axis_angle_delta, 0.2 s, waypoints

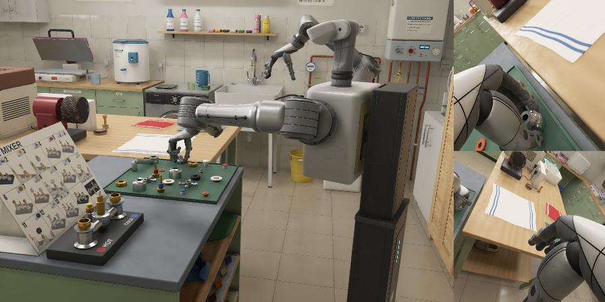R 445 -402 1237, 0 0 -100, 100 0 0, 104, tips 9 -10 133, 25 112 135, 7 113 135, -11 113 131. L 753 -94 888, 1 0 -100, -99 -17 -1, 27, tips 15 -28 135, 26 -71 136, 7 -71 136, -11 -43 71. Base. Camera -352 1361 1464, 49 -82 -28, -86 -52 2

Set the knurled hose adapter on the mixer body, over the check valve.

right position: 0.0 0.0 0.0; rotation: -0.67 -0.74 0.02 0.1
left position: 0.0 0.0 0.0; gripper: 0.9; thumb: 0.3 -2.7 -0.9; index: -0.2 0.9 -0.4; middle: -0.1 0.8 -0.5; ring: 0.0 0.0 -0.3
base: 0.0 0.0 0.0
